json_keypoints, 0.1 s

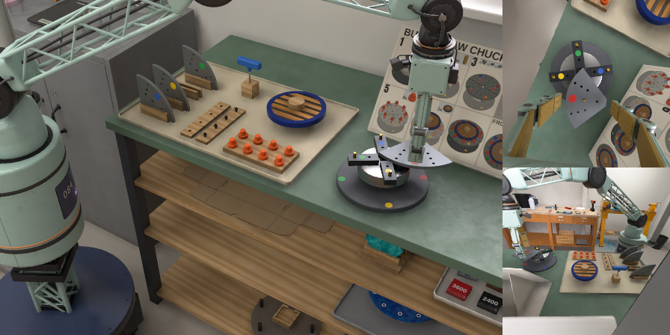R 1073 -71 134, 0 1 -100, 22 98 1, 124. Base. Camera 778 -1314 1025, -7 78 -62, 100 6 -4
{"arm": {"points": [1073.5, -72.4, 254.1, 1057.4, -141.9, 133.6, 1089.0, -0.9, 134.7]}, "base": [0.0, 0.0, 0.000]}

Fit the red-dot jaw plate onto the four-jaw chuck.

{"arm": {"points": [1073.3, -71.6, 231.4, 1058.3, -141.7, 111.0, 1089.1, -0.5, 111.7]}, "base": [0.2, -0.1, 0.000]}
